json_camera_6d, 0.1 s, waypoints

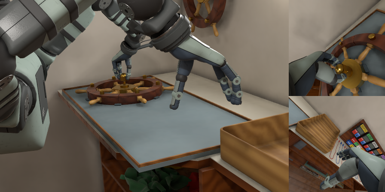R 98 7 686, 7 96 28, 98 -12 18, 81, tips 13 -10 103, 18 89 104, 3 90 105, -11 90 102. L -81 -76 1604, 5 96 26, 73 14 -66, 26, tips 13 -19 104, 21 -58 106, 6 -57 105, -9 -36 47. Base. Camera 438, -7 -96 -27
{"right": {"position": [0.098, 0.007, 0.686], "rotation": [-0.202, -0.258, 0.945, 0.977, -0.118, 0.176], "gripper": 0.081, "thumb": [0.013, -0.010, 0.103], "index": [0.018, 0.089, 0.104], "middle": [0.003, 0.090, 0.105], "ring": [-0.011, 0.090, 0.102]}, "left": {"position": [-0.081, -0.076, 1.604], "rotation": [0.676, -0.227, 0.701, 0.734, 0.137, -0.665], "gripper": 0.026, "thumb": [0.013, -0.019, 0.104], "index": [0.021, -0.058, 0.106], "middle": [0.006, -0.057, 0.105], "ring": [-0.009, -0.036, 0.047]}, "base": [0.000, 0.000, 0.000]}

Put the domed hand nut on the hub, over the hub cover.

{"right": {"position": [0.097, 0.007, 0.685], "rotation": [-0.202, -0.258, 0.945, 0.977, -0.118, 0.176], "gripper": 0.081, "thumb": [0.013, -0.010, 0.103], "index": [0.018, 0.089, 0.104], "middle": [0.003, 0.090, 0.105], "ring": [-0.011, 0.090, 0.102]}, "left": {"position": [-0.081, -0.070, 1.606], "rotation": [0.678, -0.226, 0.700, 0.733, 0.137, -0.666], "gripper": 0.011, "thumb": [0.014, -0.034, 0.101], "index": [0.019, -0.049, 0.104], "middle": [0.005, -0.051, 0.103], "ring": [-0.009, -0.035, 0.048]}, "base": [0.000, 0.000, 0.000]}
